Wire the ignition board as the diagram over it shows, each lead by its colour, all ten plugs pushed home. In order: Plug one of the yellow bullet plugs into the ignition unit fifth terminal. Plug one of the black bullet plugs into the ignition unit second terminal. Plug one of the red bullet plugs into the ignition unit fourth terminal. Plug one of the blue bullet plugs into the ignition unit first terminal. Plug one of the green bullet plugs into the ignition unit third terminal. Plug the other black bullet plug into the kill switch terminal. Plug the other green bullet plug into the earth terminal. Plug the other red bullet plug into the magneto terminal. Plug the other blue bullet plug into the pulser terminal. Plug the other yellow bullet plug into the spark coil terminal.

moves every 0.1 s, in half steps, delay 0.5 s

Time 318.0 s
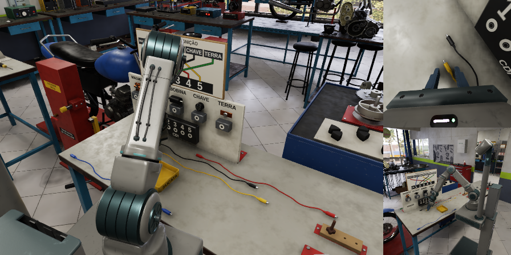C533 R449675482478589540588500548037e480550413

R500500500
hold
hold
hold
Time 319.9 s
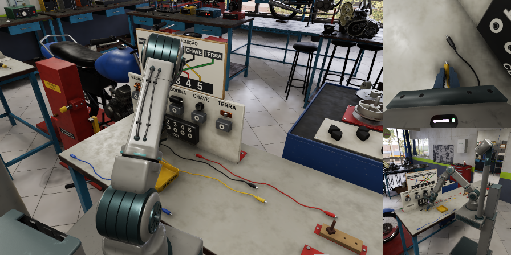C533 R448676484478589540588500548011e479551414

R545460483500540500500
R552474479500540500500
R556482478499542498500
R555484476499542498500
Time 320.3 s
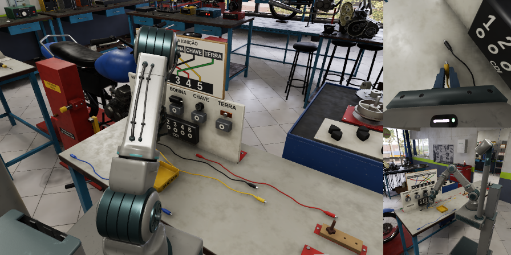C533 R451666483482589542592500539011e473542406

R555484476500542500500
R555484476500540500500
R556486478499540498500
R552488479499540498500
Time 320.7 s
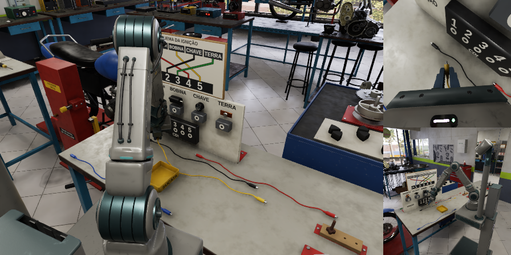C533 R460658479494589545599501513011e465536399

R549494482499540498500
R546502492500538500500
R539512504500534500500
R530520516500528500500
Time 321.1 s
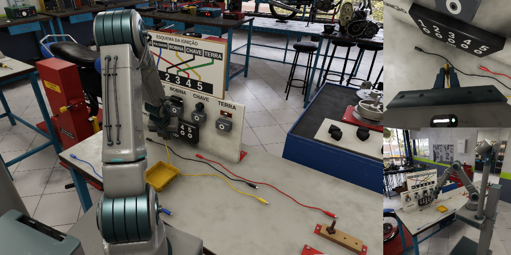C533 R471655474507589545599501484011e456533395

R523524520501524497500
R516520516501518497500
R507512510500510500500
R504504505500504500500
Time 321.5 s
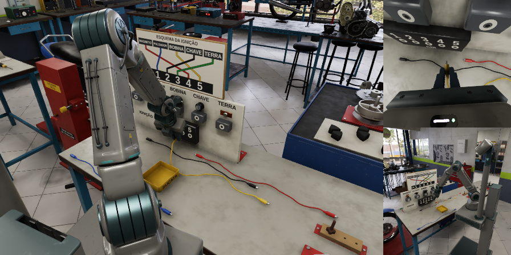C533 R480654472518589542592500461011e449534395

R503502501500502500500
hold
R500500500
hold
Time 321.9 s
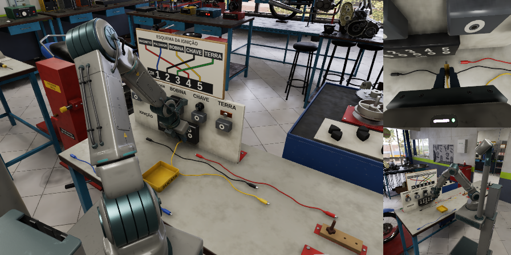C533 R485658475525589538584500445011e442541401

hold
hold
R501500502
R507502510
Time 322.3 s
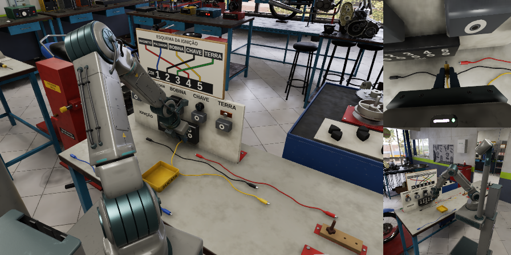C533 R485659476526589537582500443011e441542402

R517504520
R520504523
R518502524
R514500523
R518500524
